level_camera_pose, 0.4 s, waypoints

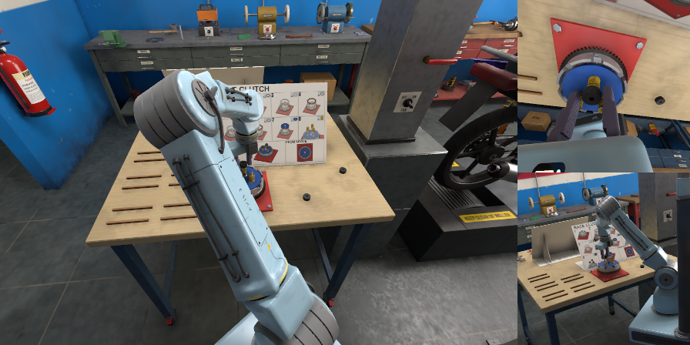R -36 503 612, 0 100 0, 87 0 49, 34. Head -40 42. Camera 611, 0 67 74, 100 0 0
R491626403500600500587500549034 E500500

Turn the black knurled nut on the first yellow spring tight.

R488626405500600501510499599034 E501500
